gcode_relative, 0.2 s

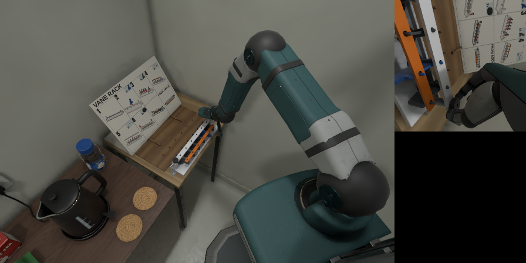R 658 50 79, 43 -44 -79, 69 72 -3, 11, tips 15 27 125, 15 64 126, 7 43 74. Base. Camera -9 342 878, 59 -20 -79, -32 -95 0

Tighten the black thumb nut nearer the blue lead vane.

G91 G1 X-0.2 Y-0.6 Z-0.1 A0.5 B0.3 C-0.4 S0.0
M100 (thumb) 0.0 3.9 -1.9
M100 (index) 0.7 -4.8 -2.5
